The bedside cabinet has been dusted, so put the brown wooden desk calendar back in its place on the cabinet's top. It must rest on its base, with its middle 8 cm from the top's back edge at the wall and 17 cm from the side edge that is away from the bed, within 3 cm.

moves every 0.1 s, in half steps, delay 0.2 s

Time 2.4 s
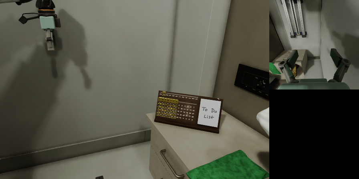C523 R413537453500600500468500595096e396483435

hold
B504500500
B513500500
B526500501
B538501501
B549501501
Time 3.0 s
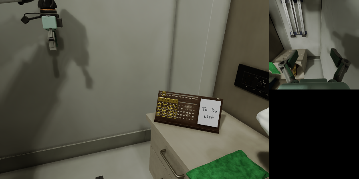C523 R416537454500600500468500595096e398483435

B558500501
B563500501
B565501501
B565501501
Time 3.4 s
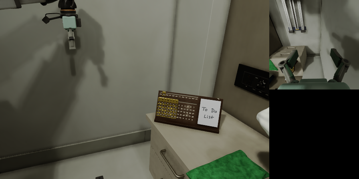C523 R436537461500600500468500595096e416483442

B562500502
B556500502
B548500501
B538500500
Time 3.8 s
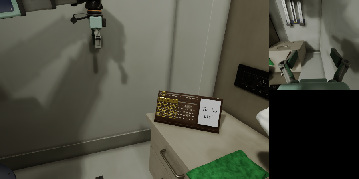C523 R461537471500600500468500595096e442483451

B526500500
B512500500
hold
hold
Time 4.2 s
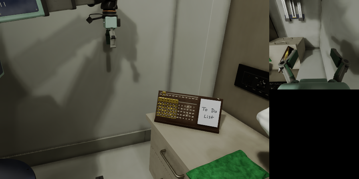C523 R475537476500600500467500595096e458483457

hold
hold
hold
R514504493498502500500
R532510485498504500500
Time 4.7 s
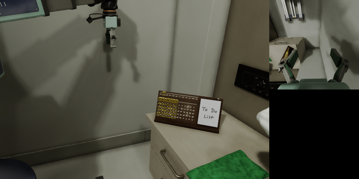C523 R475537475500600500468500595096e458483457

R562518471494508499500
R585524459493512496500
R603528449489516495500
R613528443489518495500
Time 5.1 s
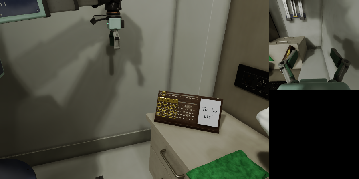C523 R481538473500600498470502595096e462484456

R617526442487520495500
R620526440485522495500
R620526440485522495500
R620526440483524494500
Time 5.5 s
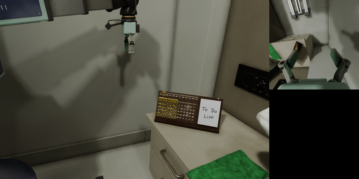C523 R500543463502600491481509598096e477488453

R620524440483524492500
R619526442483524492500
R620526440483526492500
R620528440483526494500
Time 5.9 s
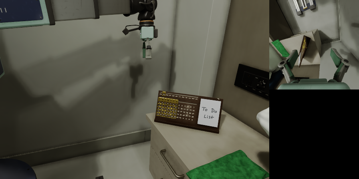C523 R520547454503598482495518598096e495492450

R617530442483526494500
R617534442481526494500
R613540443481526494500
R611544444481526492500
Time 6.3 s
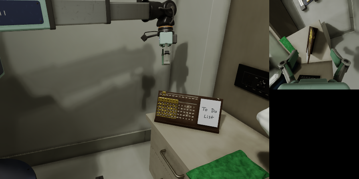C523 R540552444503596472510528596096e514497448

R597550452485524493500
R580554460487520495500
R555550473
R535544481
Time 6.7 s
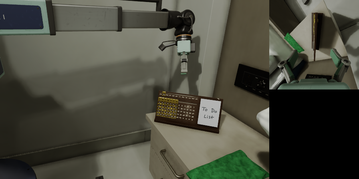C523 R558560435502593462525536590096e533506446

R518532492
R509520496
hold
R500504500
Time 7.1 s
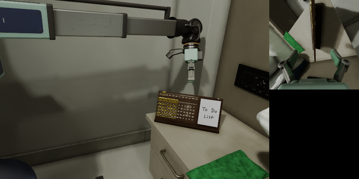C523 R564567432501591459529539588096e541513444

hold
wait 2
R495512497500500498490
R490528492500500498460
R487548483500502498460
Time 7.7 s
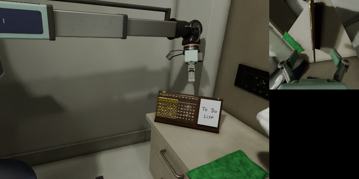C523 R564568432501591459529539588096e541514444

R489560477500502500460
R493558474500502500460
R495552476500500500469
R498536483
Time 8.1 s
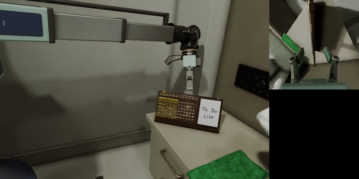C523 R563574430501591460529538588057e539520442

R498522489
R501512496
hold
hold
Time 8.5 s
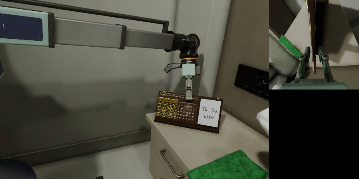C523 R562581427501591460530538588026e539526439

R500500500500500500474
hold
hold
hold
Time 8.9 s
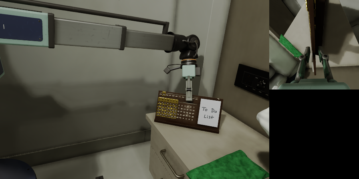C523 R562582426501591460529538588026e539527439

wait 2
R500498500
R500492500
R502484500
R508474500
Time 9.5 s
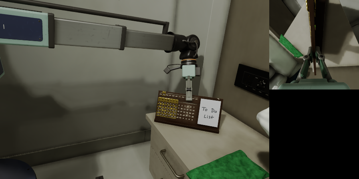C523 R562582426501591460529538588008e539527439

R514468501
R516472501
R514478503
hold
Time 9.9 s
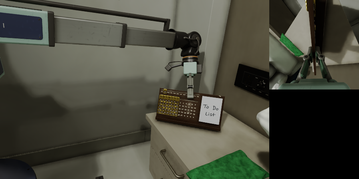C523 R564578427501592460530538588008e540524439

R504492501
hold
hold
R500498500
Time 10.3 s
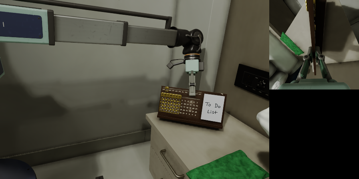C523 R565576427501592460529538588008e541522439

hold
R502498498498504500500
R505498497498510500500
R513496495498518500500
R524496493500530500500
R535496491500538500500
R543496489500544500500
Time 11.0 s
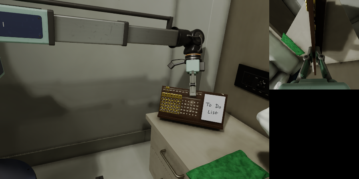C523 R566576426500591459534538586008e543522439

R552494489500546498500
R554492489503546497500
R556492490506546493500
R556494488508544492500
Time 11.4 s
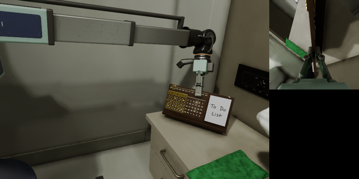C523 R572576425490592461553538576008e555521437

R556494488509544488500
R556494490511544486500
R555494492510542484500
R554498496510540482500
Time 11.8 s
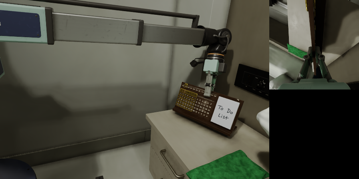C523 R582575423485594468573532560008e567520432

R553500501508538483500
R553504503508534483500
R548508504505526487500
R541514507505514489500
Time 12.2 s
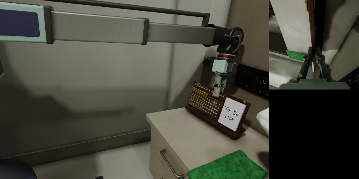C523 R591575422488597478588521542008e574518427

R527516508
R515514505
R506508501
R502504500
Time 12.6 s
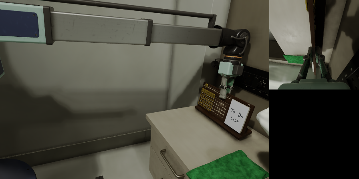C523 R598577423492598482594514532008e579520426

hold
hold
R500502500500500498510
R500504500500500498530
R500506500501500496500
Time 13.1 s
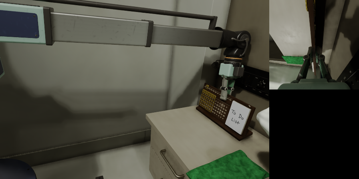C523 R599579423492598482594514532008e580521426

R502508500501500494540
R502508500504500493530
R503510503504500493529
R504510501504500493500
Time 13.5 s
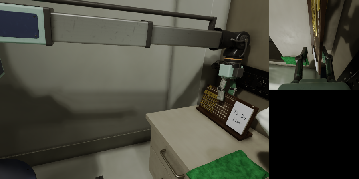C523 R599580423494598483594512533051e579521426

R502506500501500494500
R500492500
R500474500
R494448499
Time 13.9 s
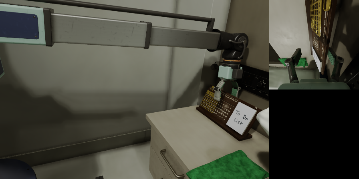C523 R600581424498599484594507533080e577523425

R485426495
R464412488
R441408481500500500512
R416422471
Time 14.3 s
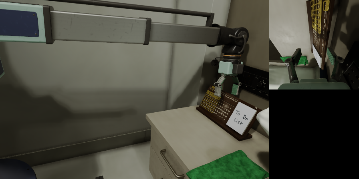C523 R599574423499599484594506533080e576516425

R403436468500500500516
R403458466
R416472471
R437484478
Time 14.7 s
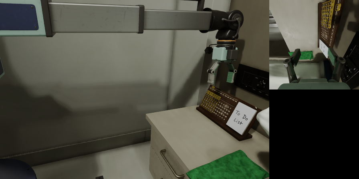C523 R587561419499599484594506533091e564504421

R458492487
R477496493
hold
hold
